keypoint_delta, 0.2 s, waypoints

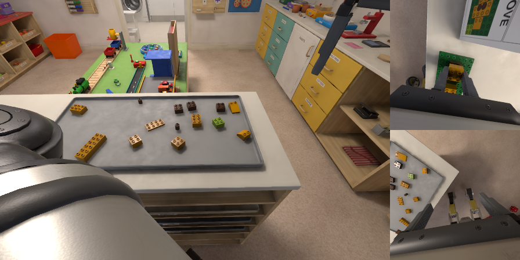R 228 113 202, 0 100 0, 76 0 -65, 110. L -652 377 272, 0 100 0, 1 0 100, 30. Base. Head 40 46. Camera 430, 0 72 70, 100 0 0

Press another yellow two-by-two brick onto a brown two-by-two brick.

L500504500500501470500500530 B500500500 E499500
